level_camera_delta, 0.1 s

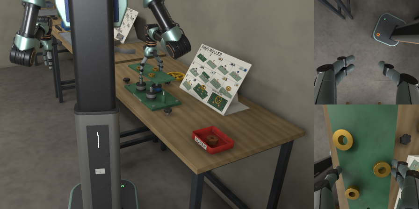R -17 678 1794, 1 100 0, 82 -1 57, 114, tips 0 -67 146, 12 64 147, -12 64 147. L -588 646 1757, 0 100 0, 45 0 -89, 55, tips 0 37 145, 12 -35 147, -12 -36 147. Base. Camera 1687, 1 45 89, 100 -3 0

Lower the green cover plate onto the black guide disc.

R507498477499508501485t500530503i500477503m500476503 L500500499500500500501t500501500i500499500m500500500 B500500500
